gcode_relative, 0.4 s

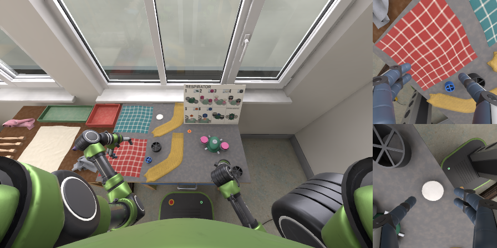R 282 -191 807, 0 0 -100, -86 51 0, 73, tips 0 -46 145, 12 45 147, -12 45 146. L 401 381 885, 0 0 -100, 71 -71 0, 93, tips 0 56 145, 12 -54 146, -12 -54 146. Base. Head 0 57. Camera 101 0 1633, 54 0 -84, 0 -100 0

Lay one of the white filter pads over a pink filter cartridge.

T1 G91 G1 X1.1 Y-1.4 Z-6.1 A0.0 B0.0 C0.0 S65.5
T1 M100 (thumb) 0.0 4.3 0.0
T1 M100 (index) 0.0 -3.0 0.0
T1 M100 (middle) 0.0 -2.9 0.0
T2 G91 G1 X0.0 Y0.0 Z0.0 A0.0 B0.0 C0.0 S93.0
